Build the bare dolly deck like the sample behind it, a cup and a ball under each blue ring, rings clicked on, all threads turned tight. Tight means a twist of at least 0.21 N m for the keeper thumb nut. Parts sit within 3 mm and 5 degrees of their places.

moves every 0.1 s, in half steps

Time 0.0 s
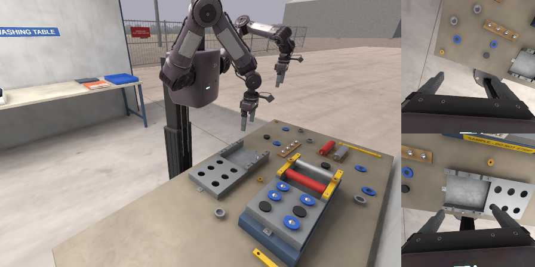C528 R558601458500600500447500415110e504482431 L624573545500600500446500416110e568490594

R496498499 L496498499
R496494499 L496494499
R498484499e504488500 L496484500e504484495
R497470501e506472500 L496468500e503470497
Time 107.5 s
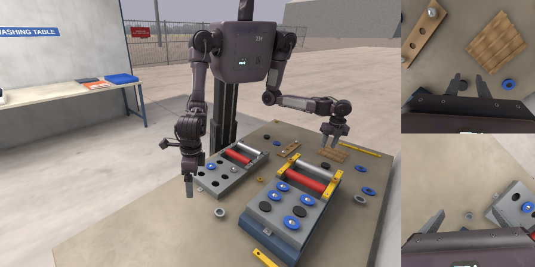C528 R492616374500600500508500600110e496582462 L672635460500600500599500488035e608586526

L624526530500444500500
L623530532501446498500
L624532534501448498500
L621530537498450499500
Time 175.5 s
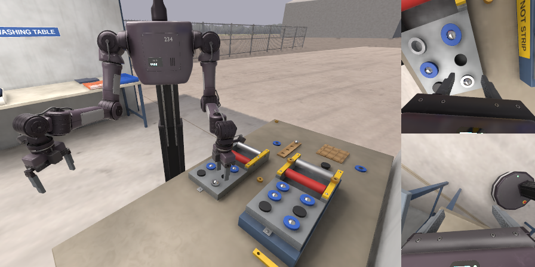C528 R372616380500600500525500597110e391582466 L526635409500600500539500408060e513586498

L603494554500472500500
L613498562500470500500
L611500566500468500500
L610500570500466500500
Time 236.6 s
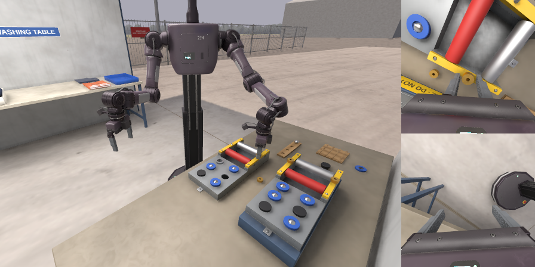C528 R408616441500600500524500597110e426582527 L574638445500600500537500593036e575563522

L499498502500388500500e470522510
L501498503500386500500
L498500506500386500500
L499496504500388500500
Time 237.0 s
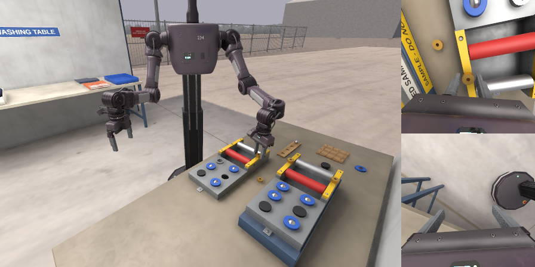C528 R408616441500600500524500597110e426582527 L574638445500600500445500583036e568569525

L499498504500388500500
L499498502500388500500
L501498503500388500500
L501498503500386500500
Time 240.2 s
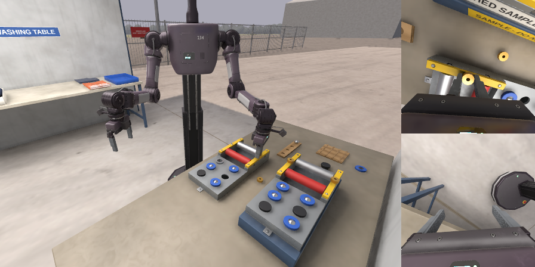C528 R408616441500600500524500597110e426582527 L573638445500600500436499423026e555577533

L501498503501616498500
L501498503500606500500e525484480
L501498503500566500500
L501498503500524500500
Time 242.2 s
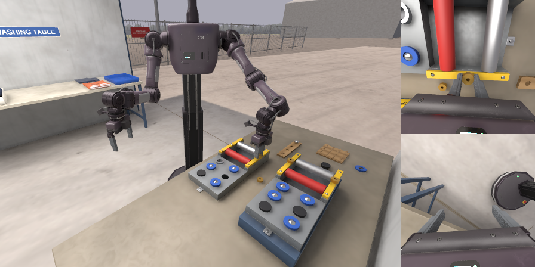C528 R408616441500600500524500597110e426582527 L573638445500600500583501556027e579559520

L499498502500462500500
hold
hold
hold
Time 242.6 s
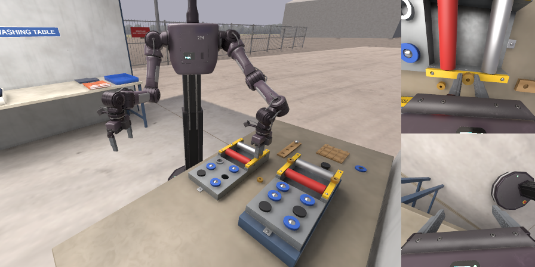C528 R408616441500600500524500597110e426582528 L573638445500600500573500569025e578560520

hold
L499496502500514500500
L501496503498524499500
L499496502498520499500
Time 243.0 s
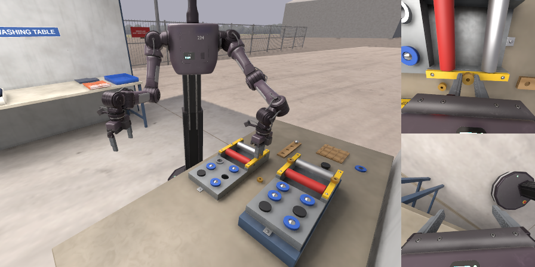C528 R408616441500600500524500597110e426582527 L574638445500600500577500563026e578559520

hold
L499496504500506500500
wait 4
L497494503
hold
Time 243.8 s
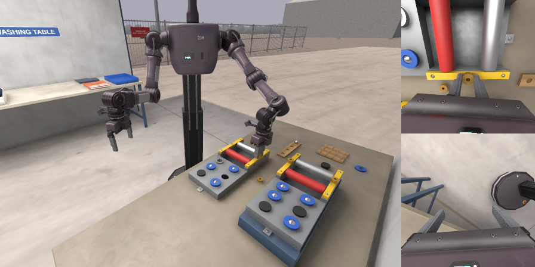C528 R408616441500600500524500597110e426582528 L574638445500600500580500560025e579559520

hold
L497494503500502500510
hold
hold
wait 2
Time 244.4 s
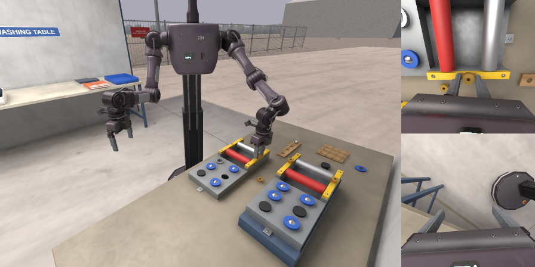C528 R408616441500600500524500597110e426582528 L573638444500600500580500560036e579559520

hold
L500498504500476500500
L500498504500430500500
L499498504500400500500e478518506
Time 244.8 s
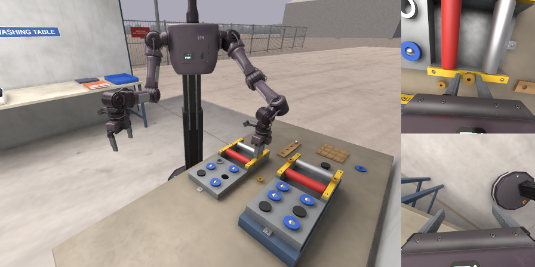C528 R408616441500600500524500597110e426582528 L573637444500600500571500571035e578560520

L499496504499390502500
L498498506499388502500
L500498504500388500500
L499498502500388500500
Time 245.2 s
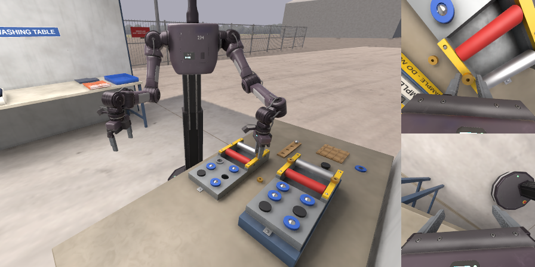C528 R408616441500600500524500597110e426582528 L573637445500600499485501599035e573565523

L499498502500388500500e467522508
L501498503500390500500
L500498504500390500500
L499498504500388500500
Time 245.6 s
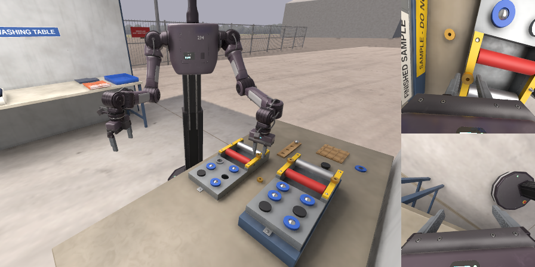C528 R408616441500600500524500597110e426582527 L573637445500600499416500554035e565571526

L499498504500388500500
L499498502500390500500
L501498503500390500500
L501498503500390500500
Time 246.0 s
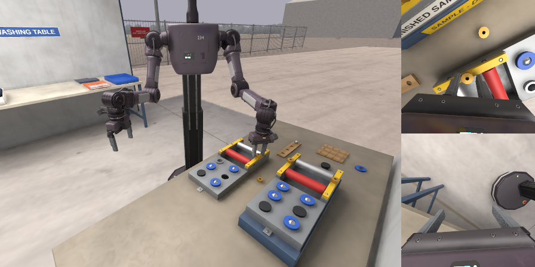C528 R408616441500600500524500597110e426582527 L573637445500600500404500472035e559575530

L499498502500390500500
L499498502500390500500
L499500502500390500500
L501490503498414499500
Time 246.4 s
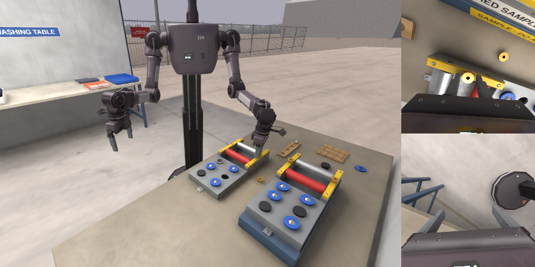C528 R408616441500600500524500597110e426582527 L573637445499600500457500410035e555577533

L501476503498458499500
L508472507500488500504
L518480514500494500500
L538488528500484500500
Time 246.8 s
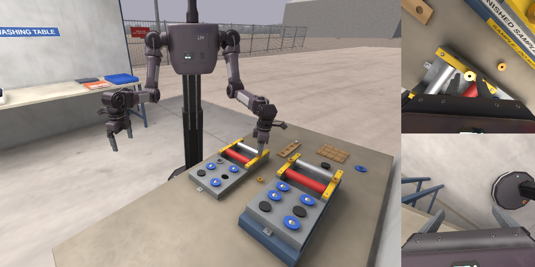C528 R408616441500600500524500597110e426582527 L574633445500600500476499403035e554578535

L561494546500472500500
L583500561500462500500
L599502570500456500500
L606506575500452500500
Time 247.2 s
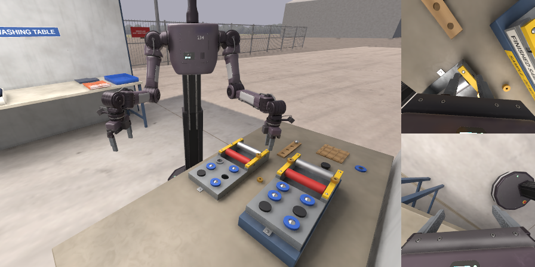C528 R408616441500600500524500597110e426582527 L592632458500600499504499400039e556581542

L604510574500450500500
L604516574500450500500
L607520573501450498500
L604524574503448499500
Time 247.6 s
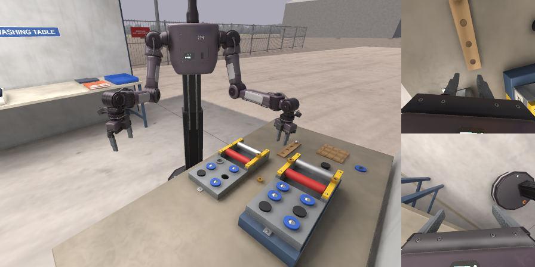C528 R408616441500600500524500597110e426582527 L615636474500600499541500409039e560582547

L604522574500448500500
L598520572500452500500
L594516568501456498500
L580514558501462498500
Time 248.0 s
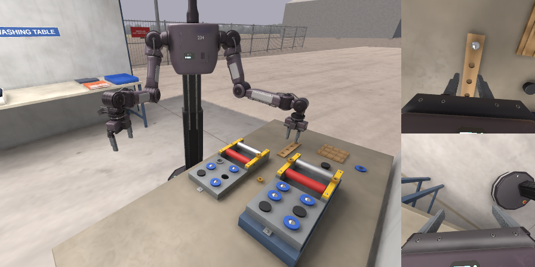C528 R408616441500600500524500597110e426582527 L634640488499600500569500427039e567580548

L563510547500470500500
L545506533500480500500
L529502520501488498500
L512502513501492498500
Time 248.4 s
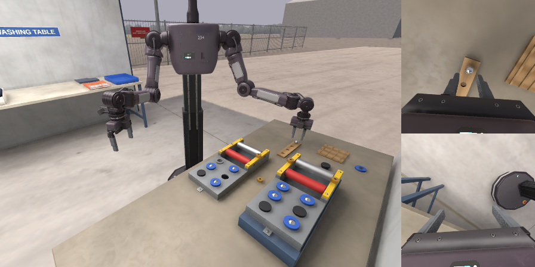C528 R408616441500600500524500597110e426582527 L648643497499600500582500443039e573578547

hold
L499498504
hold
hold
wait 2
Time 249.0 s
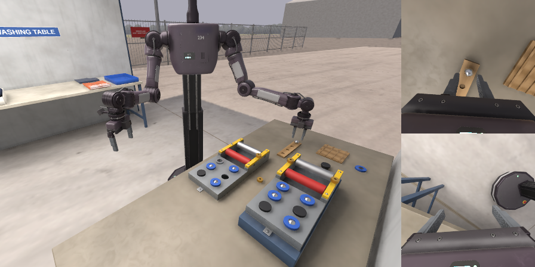C528 R408616441500600500524500597110e426582527 L649643498500600500583500445039e573578547

L498500499
hold
hold
hold
L501506503
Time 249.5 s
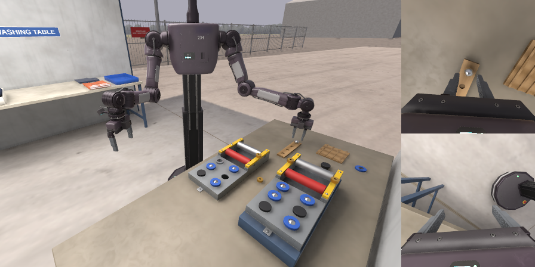C528 R408616441500600500524500597110e426582527 L649643497500600500583500445039e573578547

L503516503
L501524503e511496500
L499528502
L499524504
